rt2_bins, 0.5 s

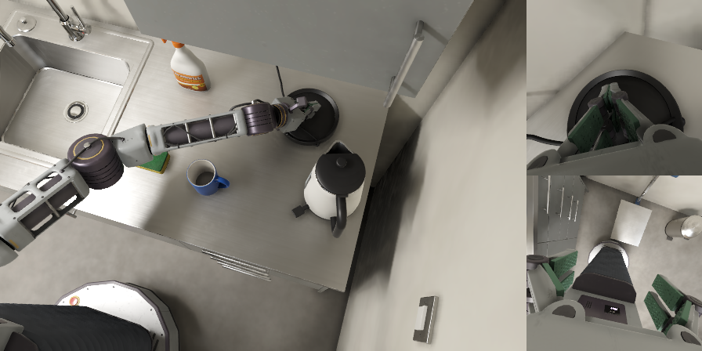R 351 23 1322, 0 0 -100, 0 -100 0, 112. L 601 944 955, 48 60 -64, 79 -62 1, 0. Camera 689 383 2035, -14 29 -95, 95 30 -5

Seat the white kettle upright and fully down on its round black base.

0 128 128 128 128 128 128 0 144 149 128 145 115 142 255
